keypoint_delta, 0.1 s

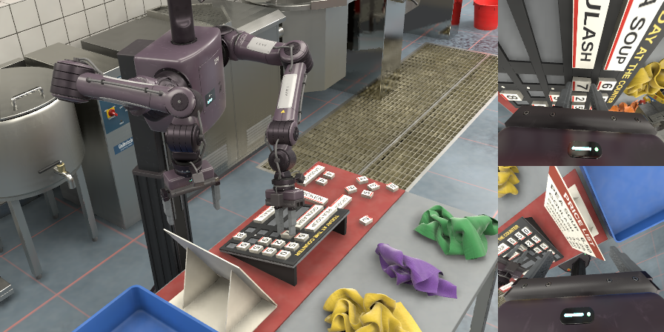R -183 827 1128, 0 100 0, -89 0 -45, 110. L 48 1057 1326, 1 89 -46, 75 -31 -59, 33. Base. Camera 1145, -3 53 85, 100 6 0

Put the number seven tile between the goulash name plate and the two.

R500500500 L499501500497507510509500500 B500500500
